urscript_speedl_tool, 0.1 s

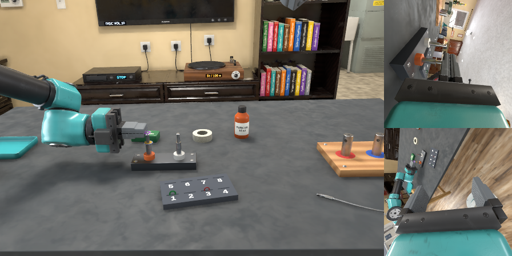R 91 10 124, 10 74 67, 63 47 -62, 94. L -127 269 656, 100 1 -7, 1 -100 -1, 0. Camera 1155, -1 38 93, 100 3 0

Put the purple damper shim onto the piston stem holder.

speedl(in_tool([0.000, 0.000, 0.000, 0.00, 0.00, 0.00]), a=5) # right
rq_move(0) # right
speedl(in_tool([0.000, -0.010, 0.000, 0.00, 0.00, 0.00]), a=5) # left
rq_move(255) # left
